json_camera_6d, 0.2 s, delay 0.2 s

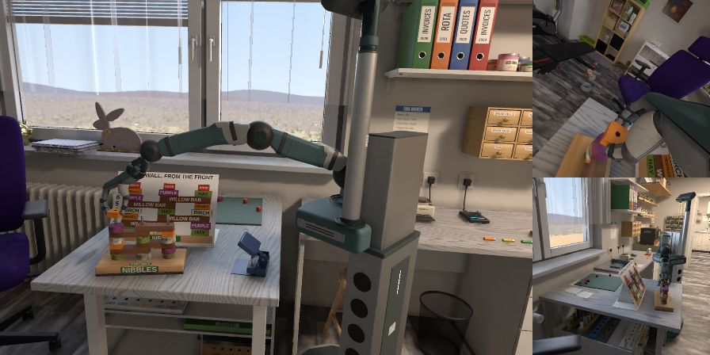R -504 110 1127, -7 100 6, -99 -8 14, 33, tips 15 21 124, 23 68 125, 7 69 125. Base. Camera 1341, 4 -97 -23
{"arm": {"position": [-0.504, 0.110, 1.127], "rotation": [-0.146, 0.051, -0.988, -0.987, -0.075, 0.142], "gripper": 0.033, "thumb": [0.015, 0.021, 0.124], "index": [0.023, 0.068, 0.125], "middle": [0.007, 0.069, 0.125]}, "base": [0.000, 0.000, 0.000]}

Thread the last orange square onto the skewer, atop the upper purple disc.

{"arm": {"position": [-0.504, 0.117, 1.128], "rotation": [-0.146, 0.051, -0.988, -0.987, -0.074, 0.142], "gripper": 0.018, "thumb": [0.017, 0.039, 0.120], "index": [0.023, 0.060, 0.123], "middle": [0.007, 0.061, 0.123]}, "base": [0.000, 0.000, 0.000]}
